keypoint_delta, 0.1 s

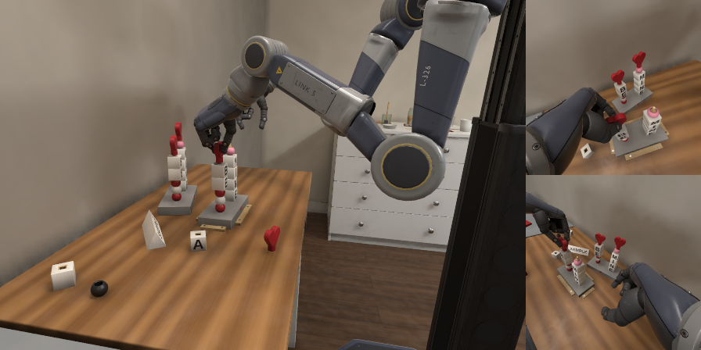R -30 120 939, 10 91 -40, -97 0 -24, 27, tips 15 18 124, 15 76 125, 6 43 74, -10 40 66, -21 39 60. L -95 144 702, 5 92 38, 99 -1 -13, 0, tips 16 -37 124, 16 -57 125, 7 -45 63, -10 -43 56, -21 -42 51. Base. Camera 321, 1 28 96, 100 -2 0

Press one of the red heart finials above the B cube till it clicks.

R500500500495499499504499501t500500500i500500500m500500500r500500499l500500500 L500496500504500499495500500t506460476i509539475m500500500r500500499l500500500 B500500500
